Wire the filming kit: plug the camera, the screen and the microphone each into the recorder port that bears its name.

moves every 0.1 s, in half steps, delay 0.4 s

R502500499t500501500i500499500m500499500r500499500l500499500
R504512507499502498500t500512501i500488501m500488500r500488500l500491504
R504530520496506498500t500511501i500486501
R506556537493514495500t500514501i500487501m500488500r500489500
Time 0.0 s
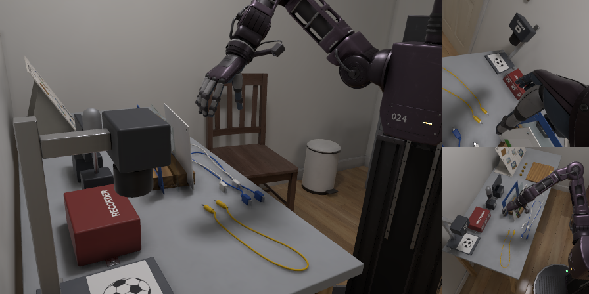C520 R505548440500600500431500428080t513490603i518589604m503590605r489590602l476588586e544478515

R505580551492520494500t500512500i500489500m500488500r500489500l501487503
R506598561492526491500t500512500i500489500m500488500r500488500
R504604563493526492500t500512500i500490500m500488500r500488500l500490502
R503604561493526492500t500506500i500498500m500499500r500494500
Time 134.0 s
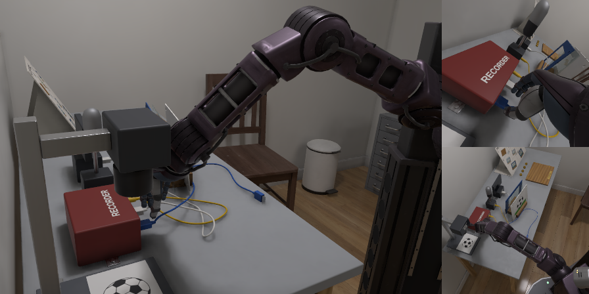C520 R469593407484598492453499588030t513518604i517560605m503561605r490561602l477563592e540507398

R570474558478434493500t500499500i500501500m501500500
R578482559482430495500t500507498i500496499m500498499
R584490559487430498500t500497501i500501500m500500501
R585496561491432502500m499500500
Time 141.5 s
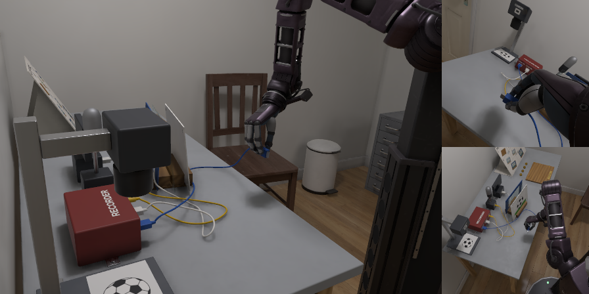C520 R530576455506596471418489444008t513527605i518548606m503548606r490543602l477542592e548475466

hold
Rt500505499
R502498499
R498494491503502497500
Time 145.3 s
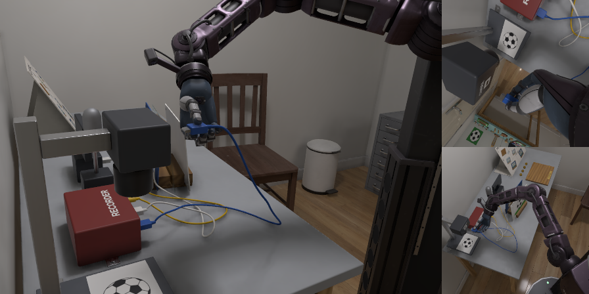C520 R493542381522502403498600502009t513526606i518548606m503547606r490544602l477542592e536484454

R504500499
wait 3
R488504492499500498500
R474508486499500496500
R467510481
R471506483
R481502487
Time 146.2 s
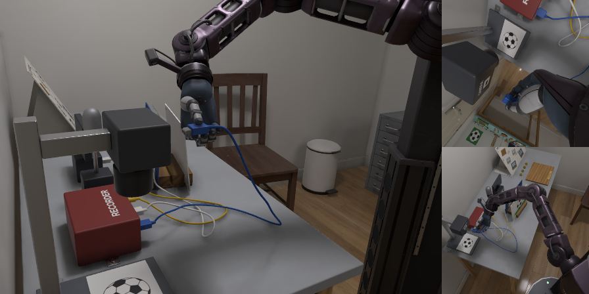C520 R493542381522502403498600502009t513526606i518548606m503547606r490544602l477542592e536484454

R489498491
R492498494
R493500495
R496500495
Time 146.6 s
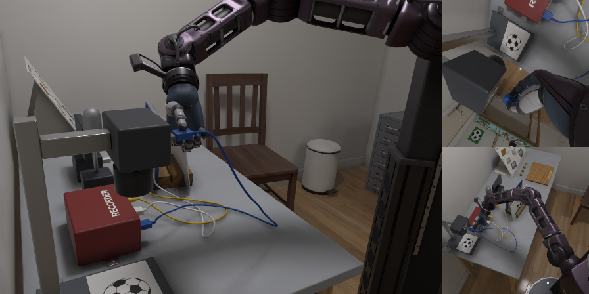C520 R487544378523501403500600501009t513526606i518548606m503547606r490544602l477542592e533488449

R498500494
R498498494
R496498495
R493498495
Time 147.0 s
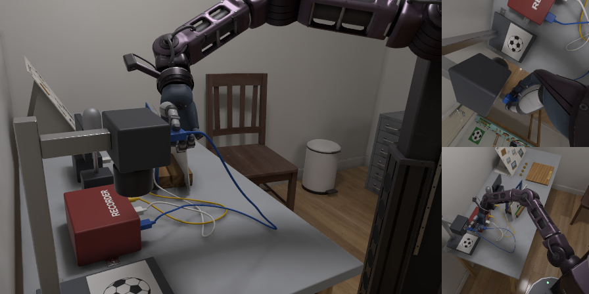C520 R485544377522501403500600501009t513526606i518548606m503547606r490544602l477542592e532490447

R495498494
hold
R499500496
R499500496
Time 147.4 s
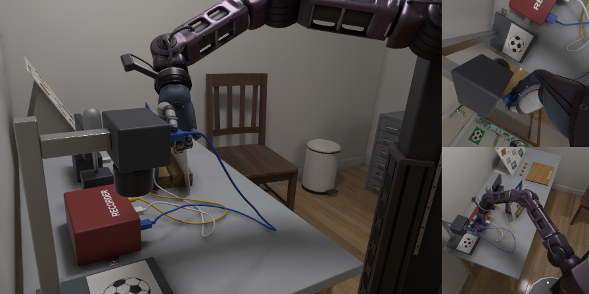C520 R484544376523502403500600501009t512526606i518548606m503547606r490544602l477542592e532491446

hold
hold
R498498494t505515495i499492497m501496498r500499499
R496496493t507530486i499484493m501492495r500497499
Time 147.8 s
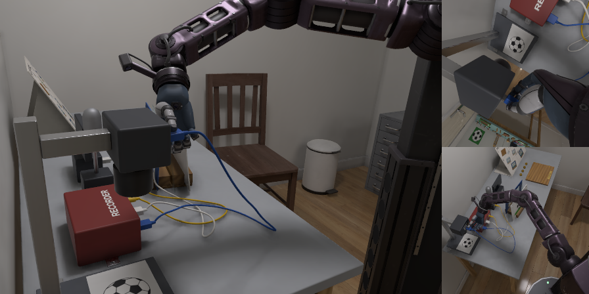C520 R484544376523501403500600501009t511526605i518548606m503547606r490544602l477542592e532492445

R494496490t509543474i498476488m501487493r501495498
R494494490t509544470i498474486m501486492r501495498
Rt508544470r501494497
R495498491i497472485l500499500
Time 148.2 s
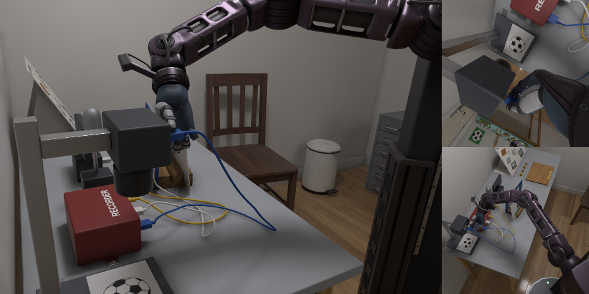C520 R484543376523501403500600501007t511527605i518548606m503547606r490544602l477542592e532492445

R496500490
Rm504486493r501495498
hold
R495500488
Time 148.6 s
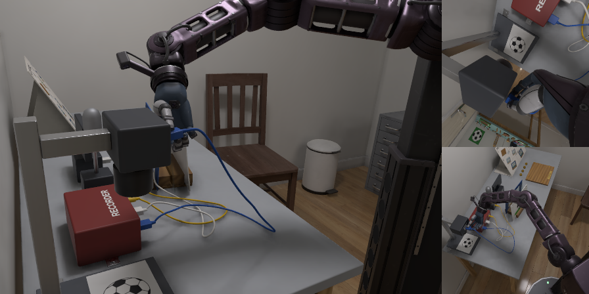C520 R483543375523502403500600502005t512530604i517548606m500547605r490543602l477542592e531493444

R492500485t509544470i498470484m504485493l500499500
R490500482
R489500478497502500500
R487500477
hold
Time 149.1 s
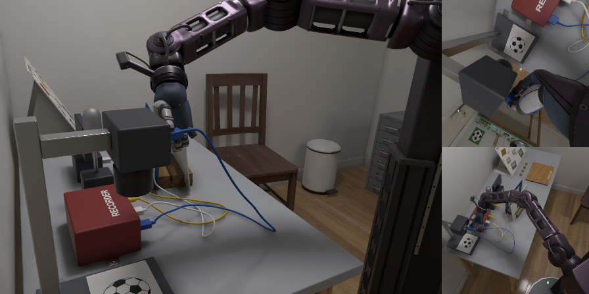C520 R483543375523502403500600502005t511530604i518548606m500547605r489543602l477541592e531493444

hold
hold
hold
hold
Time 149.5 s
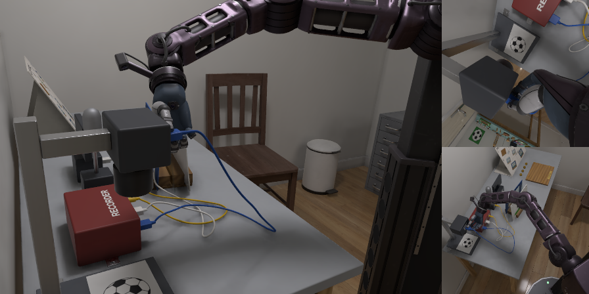C520 R483543375523501403500600501005t510530604i517548606m503547606r489544602l477541592e531494443

hold
R492498485
R494498487
R493500483
R489500478
R485500473
R484500469
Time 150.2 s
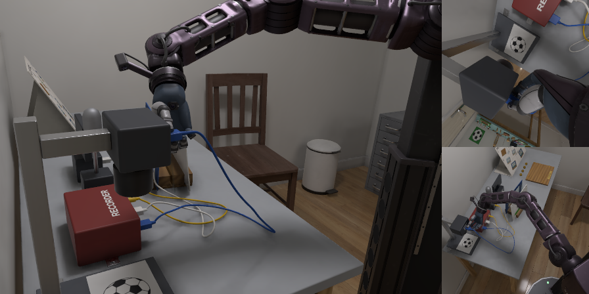C520 R483543375523501403500600501005t510530604i517548606m504547606r489544602l477541592e531495443

R488500471
hold
hold
hold
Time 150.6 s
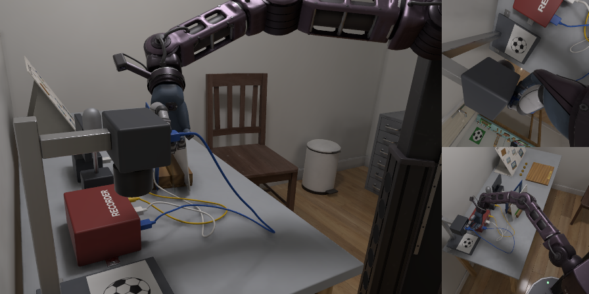C520 R482543374523501403500600501005t510529604i517547606m504547606r489545602l477541592e530495442

R490498477
R492498485
R496498495
R502498499
R506498498
R506498498
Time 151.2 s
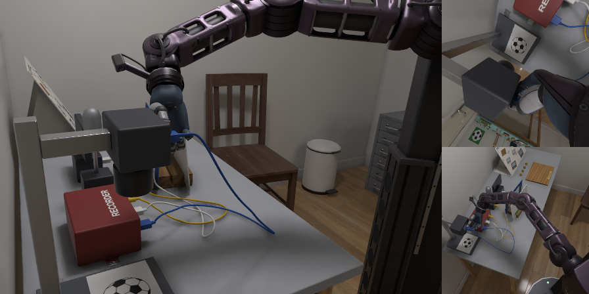C520 R482543374523501403500600501005t509529604i517547606m504547606r489545603l476541592e530496441

hold
hold
R503496495t509544472i498473486
R502494496t507536480i498480490m500490494r501498498l498503501
